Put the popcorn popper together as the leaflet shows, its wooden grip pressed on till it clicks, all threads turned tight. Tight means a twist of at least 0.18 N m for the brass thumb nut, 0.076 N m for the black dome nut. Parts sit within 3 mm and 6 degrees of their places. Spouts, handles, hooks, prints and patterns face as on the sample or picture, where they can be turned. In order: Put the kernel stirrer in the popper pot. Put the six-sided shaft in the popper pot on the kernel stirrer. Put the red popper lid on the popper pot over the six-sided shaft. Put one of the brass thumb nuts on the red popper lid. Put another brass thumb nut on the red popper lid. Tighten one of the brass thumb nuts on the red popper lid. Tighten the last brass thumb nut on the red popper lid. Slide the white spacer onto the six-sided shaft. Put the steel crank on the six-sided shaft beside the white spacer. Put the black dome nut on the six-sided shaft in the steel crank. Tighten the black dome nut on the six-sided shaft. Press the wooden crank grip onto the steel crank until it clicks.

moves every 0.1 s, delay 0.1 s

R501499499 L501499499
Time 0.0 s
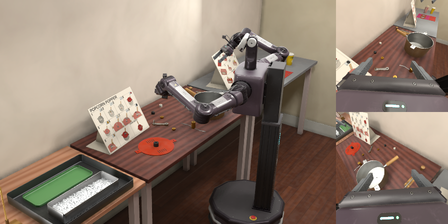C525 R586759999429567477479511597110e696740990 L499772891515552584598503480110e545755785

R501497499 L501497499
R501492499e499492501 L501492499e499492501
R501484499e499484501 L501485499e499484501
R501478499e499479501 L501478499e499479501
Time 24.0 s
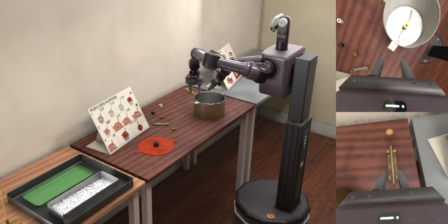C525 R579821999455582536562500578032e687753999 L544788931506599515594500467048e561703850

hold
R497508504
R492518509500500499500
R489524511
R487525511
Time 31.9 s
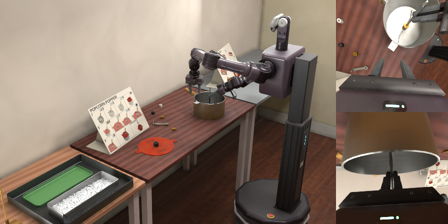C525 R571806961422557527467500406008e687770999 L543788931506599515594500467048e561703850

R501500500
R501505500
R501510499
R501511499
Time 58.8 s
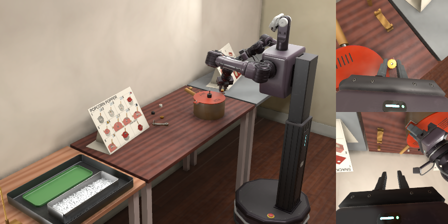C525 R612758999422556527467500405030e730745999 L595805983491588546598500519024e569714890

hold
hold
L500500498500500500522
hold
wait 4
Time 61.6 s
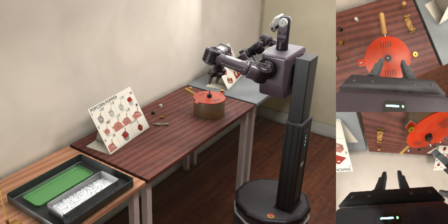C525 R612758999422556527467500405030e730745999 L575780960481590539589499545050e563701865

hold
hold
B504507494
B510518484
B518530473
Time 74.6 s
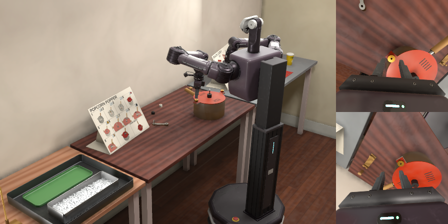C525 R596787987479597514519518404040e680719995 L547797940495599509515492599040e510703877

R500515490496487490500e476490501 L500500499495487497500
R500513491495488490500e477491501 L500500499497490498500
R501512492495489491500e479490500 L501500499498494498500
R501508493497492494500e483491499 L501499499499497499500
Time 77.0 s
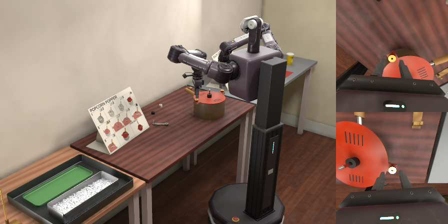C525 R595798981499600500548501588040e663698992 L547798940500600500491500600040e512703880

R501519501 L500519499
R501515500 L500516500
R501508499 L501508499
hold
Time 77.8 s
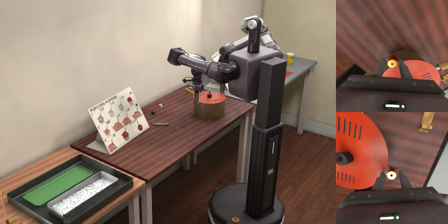C525 R596806982499600499540501592040e661702993 L547806940500600500491500600040e511707882

L500500499
hold
hold
hold
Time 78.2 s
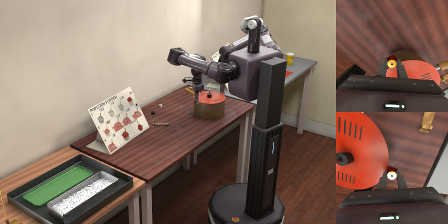C525 R595806982499600499540501592025e661702993 L547806940500600500491500600024e511708882

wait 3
R500499499
hold
hold
R500499499500523500500 L500500499500523500500e502494502
R500499499500546500500 L501500499500545500500
R500499499500553500500e500508502 L501500499500552500500
R500499499500553500500 L501500499500554500500
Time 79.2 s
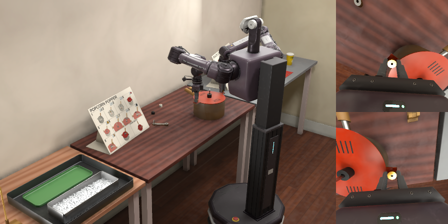C525 R595806982499600500576501565025e662704994 L547806940500600500534500594024e512705882

R500499499500553499500 L501500499500554500500e505489504
R500499499500553499500 L501500498500553500500
R500499499500554500500 L501500498500553500500
R500499499500554500500e499508502 L500500498500553500500e506489504
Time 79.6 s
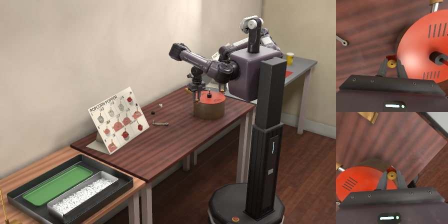C525 R595806982499600500600501500025e663708995 L547806940500600500587500549024e514701883

R501499499500553499500e496500500 L500500498500554500500
R501499499499553499500e496497499 L500500498500554500500e504495504
R501499499499554499500 L500500499500553500500e501500502
R501499499499554499500e498501500 L500500499500553500500
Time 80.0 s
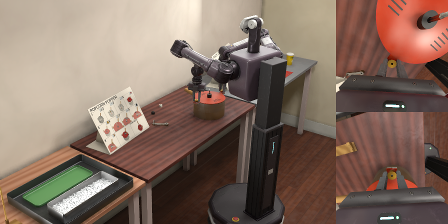C525 R595806982499600500561501421025e663709995 L547806940500600500592500460024e516696885

R501499499499553499500e496498499 L500500499500554500500e499503501
R501499499499553499500 L500500499500554500500
R501499499499554499500e498501500 L499500499500553500500e500502501
R501499499499554499500e496496499 L500500499500553500500
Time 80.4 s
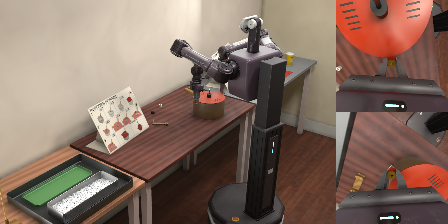C525 R595806982500600500484500401025e663710995 L547806940500600500534500406024e517696885

R501499499499553500500 L500500499500553500500
R501500499499549500500 L500500499500549500500
R501499499499531500500 L500500499500531500500
hold
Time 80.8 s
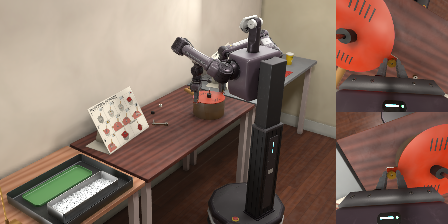C525 R595806982500600500421500438025e663711995 L547806940500600500461500408024e518693886

hold
hold
R501499499500500500511 L500500499500500501512
hold
L500500499500500500500
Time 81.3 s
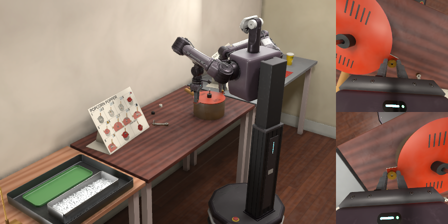C525 R595806982500600500419500442025e663712996 L547806940500600500457500410024e519692886

hold
hold
hold
R500500499500488500500e496496499 L501499499500488500500
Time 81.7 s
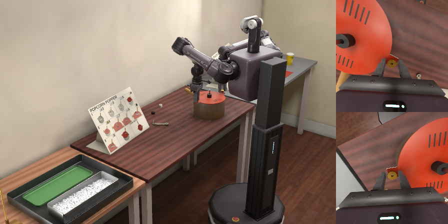C525 R595806982500600500419500442036e663712996 L547806940500600500457500410036e519692886

R500500499500466500500 L501499499500466500500
R500499498500452500500 L500500499500452500500
R500499498500448500500e496490498 L500500499500448500500
R501499499500447501500 L500499499500447500500
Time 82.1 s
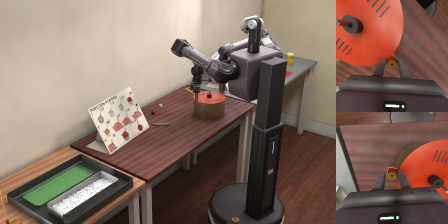C525 R595806982500600500451500413036e662710995 L547806940500600499500499400036e517696885

R501499499500447501500 L500499499500447500500
R501500499500447500500e493490497 L501499499500447500500
R500500499500447500500 L501500499500447501500
R500499500500447500500 L500500499500447501500
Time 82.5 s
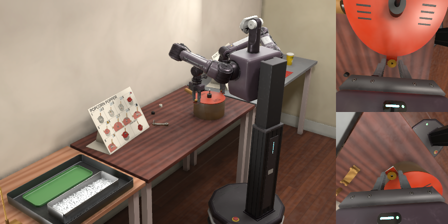C525 R595806981500600500529500404036e661705994 L547806940501600500572499431036e514701883

R501499499501447501500e495490496 L500500499501447500500
R500499499500447501500 L501499500501447500500e497510499
R501499499500447500500 L501499499500447500500
R501499499501447501500 L501499499500447500500
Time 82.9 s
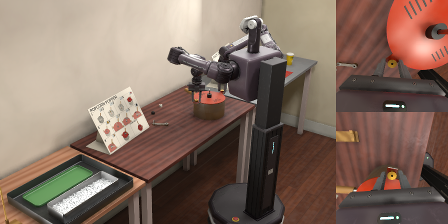C525 R595806982500600500589500455036e660700993 L547806940500600500600500504036e512706882

R501500499500447501500e498499499 L501500499500447500500e498509500
R500499499500447500500 L501500499500447500500e500502501
R501499499500447500500e499503501 L500499499500447500500e502498502
R501499499500447501500 L500499499500447500500
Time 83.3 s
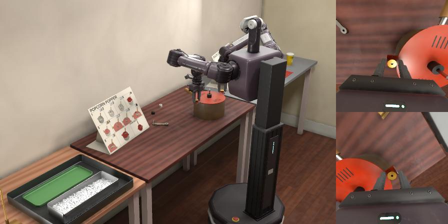C525 R595806982500600500594501534036e659698992 L547806940500600500566500575036e511709881

R501500499500447501500e499502501 L501499499500447500500e501502501
R500499499501447501500e498502501 L501500499500447500500e503497502
R500499499500447500500 L501499500500447500500
R501499499500447500500e498503501 L501499499500447500500e501502502
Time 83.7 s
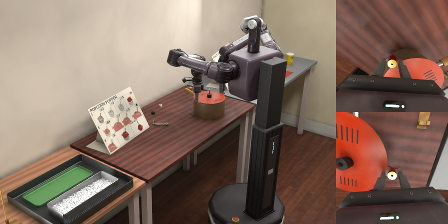C525 R595806981499600499540501592036e659698992 L547806940500600500490500600036e511709881

R501499499500447501500 L500500499500447500500e502497503
R501500499500447501500e499504501 L500499499500447500500
R500499500500447500500 L501499499500447500500e501499502
R501500500500447500500e498504501 L500500499500447500500e501498503
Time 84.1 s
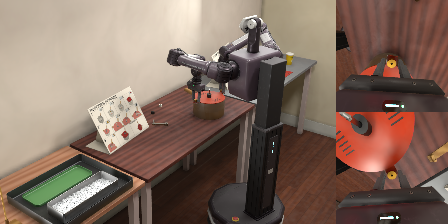C525 R595806981499600499461501592036e659699992 L547806940500600500421500562036e511709881

R500499499501447501500 L500499499500447500500
R501500499500447501500 L501499499500447500500
R501499499500447500500 L501500499500447500500e500501501
R501499499500459500500 L500500499500459500500e502493502
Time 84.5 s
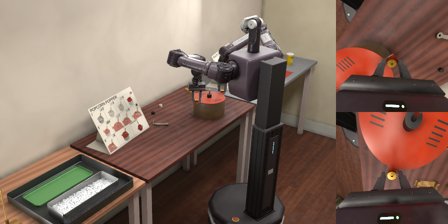C525 R595806981500600499406500535036e659698992 L547806940500600500401500486036e510711881

R501499499500481500500 L500499499500481500500
R501499499500495500500 L501499499500495500500
hold
R501500499500500500464 L501499499500500500464
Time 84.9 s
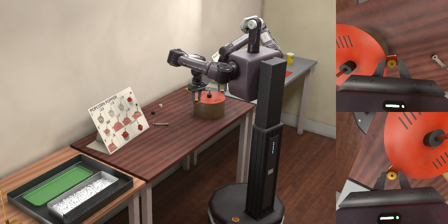C525 R595806981500600499400500498036e658695990 L547806940500600500413500450036e511709882

hold
hold
hold
L500500499
hold
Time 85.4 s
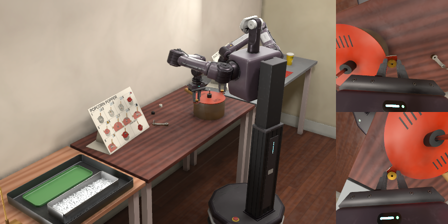C525 R595806981500600499400500498025e658695990 L547806940500600500413500450025e511709882

hold
hold
R500499499500513500500 L500500499500512500500
R500499499500534500500 L500500499500534500500
R500499500500548500500 L500500499500549500500e503491503
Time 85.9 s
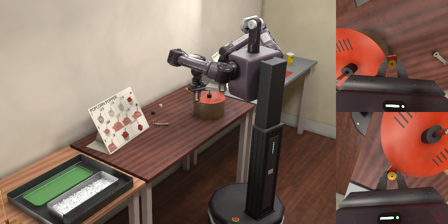C525 R595806981500600499401500514025e658696991 L547806940500600500407500463025e511709882

R500499500500553500500 L501500499500553500500
R501499500500554500500 L501500499500553500500e504488503
R501499499500554499500 L501500499500553500500
R501499499500554499500 L501500499500554500500
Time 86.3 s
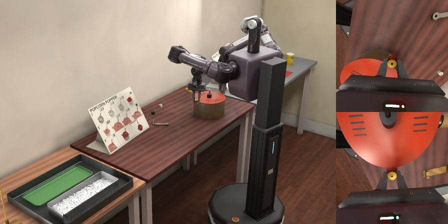C525 R595806981499600499441500581025e661701993 L547806940500600500409500541025e512705883

R501499499500553499500 L501500499500554500500e505490504
R501499499500553499500 L501500499500554500500
R501499499499553500500e501509502 L501500499500553500500
R501499499499554500500 L501500499500553500500
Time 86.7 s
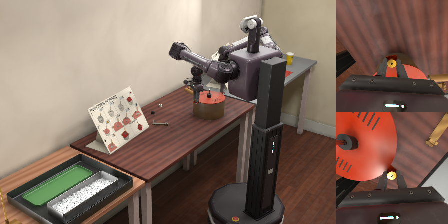C525 R595806982499600500518501598025e662706994 L547806940500600500468500595025e514700884

R500499499499554499500 L501500499500554500500e507488505
R500499499499553500500 L501500499500554500500e504495503
R500499499500553500500e499507501 L501500499500554500500
R500499499500554500500e497498500 L501500499500553500500e499504501
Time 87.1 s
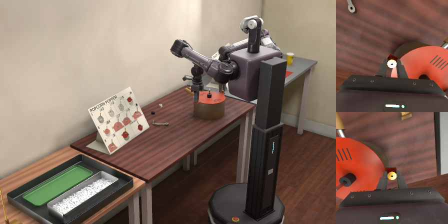C525 R595806982499600500584501554025e663710995 L547806940500600500548500588025e516696885

R500499499500554500500 L501500499500553500500
R500499498500553500500e498503500 L500500499500553500500e500502502
R501499498500553500500e497497499 L500500499500554500500e499503501
R501499498499553500500 L500500499500554500500
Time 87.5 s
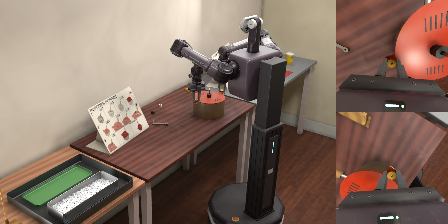C525 R595806982499600500597501475025e663711995 L547806940500600500597500525025e517696885

R500499498499554500500e497500500 L500500499500553500500e500502502
R500499499500554499500e494497499 L500500499500553500500
R500499499500553499500e497500500 L500500499500553500500e499504501
R500499499499553500500e499501500 L500500499500554500500
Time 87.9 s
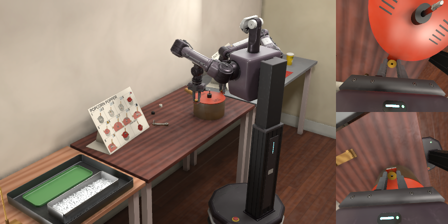C525 R595806982500600500557501418025e663710995 L547806940500600500590500456025e517696885

R500499499499554500500e498498499 L500500499500554500500e499502501
R500499499499554500500 L500500499500554500500
R500499499499554500500e500507501 L500500499500553500500
R500499499499554500500e498503500 L500500499500553500500
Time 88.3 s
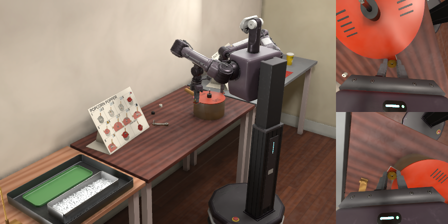C525 R595806981500600500469500405025e663710995 L547806940500600500519500402025e517696885

R500499499499554500500e499499500 L501500499500554500500
R500499499499541500500 L500500499500542500500e505494504
R501499500499520500500 L500500499500520500500
hold
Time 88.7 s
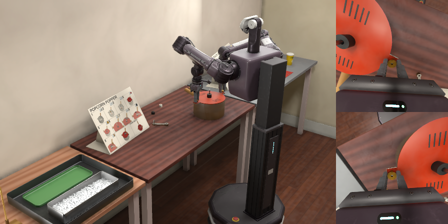C525 R595806981500600500418500442025e662711995 L547806940500600500456500410025e520691886

hold
R501499499500500500511 L500500499500500500511
hold
hold
hold
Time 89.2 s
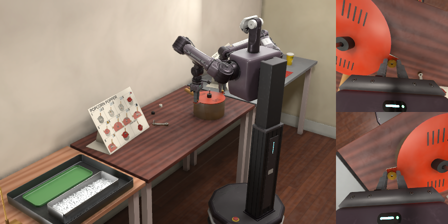C525 R595806981500600499416500446025e663711995 L547806940500600500453500412030e520691886

L501499499
hold
R500500499500496500500 L501499499500496500500
R500500499500477500500 L501499499500477500500
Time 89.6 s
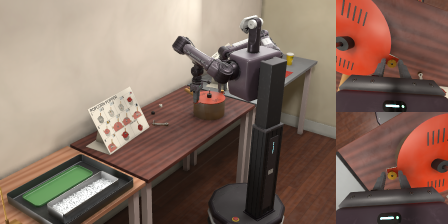C525 R595806982500600499416500446036e663711995 L547806940500600500453500412036e520691886

R500499499500457501500e496491498 L500500499500457500500
R500499499500448501500 L500500499500448500500
R501499499501447500500 L501499499500447500500
R501499499501447500500e494491497 L501499499500447501500
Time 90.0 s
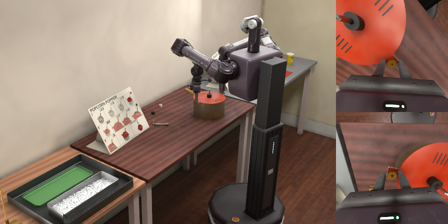C525 R595806982500600499456499410036e662708995 L547807940500600499505499400036e517695885

R500499499500446500500 L500499499500446501500
R500499499500446500500e495490497 L500500499500447500500e495511498
R501499499500447501500 L500500499501447500500
R501499499500447501500e495488496 L501499499501447500500
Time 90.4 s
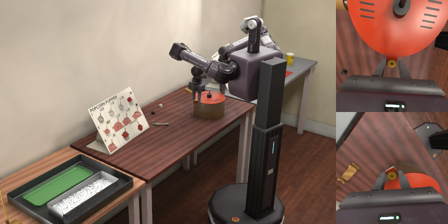C525 R595806982500600500535500406036e660704994 L547806940500600499576499435036e514701884

R501500499500447500500 L501499499500447500500
R500499499500447500500 L500500499500447500500
R500499500500446501500 L501500499500446500500e497509499
R500500499500446501500e498498499 L501499499500446500500
